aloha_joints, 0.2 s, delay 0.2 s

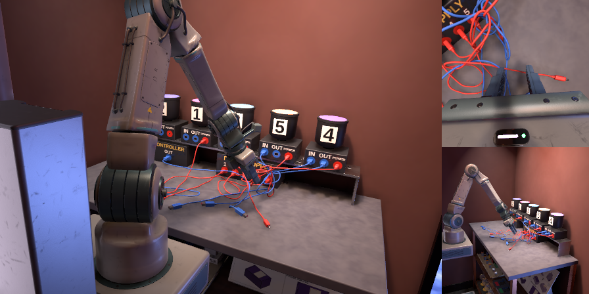R joints -27 20 -36 132 -55 6 85, 517 -105 109, 43 -33 -84, -60 -80 1, 36. Torso joints 512. Base. Camera -385 -375 502, 88 37 -30, 41 -91 6
[-0.464, 0.352, -0.626, 2.295, -0.958, 0.111, 1.488, 0.32, 0.512, 0.000, 0.000, 0.000]

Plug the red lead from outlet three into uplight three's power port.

[-0.542, 0.448, -0.675, 2.215, -0.702, 0.359, 1.704, 0.32, 0.511, 0.000, 0.000, 0.000]
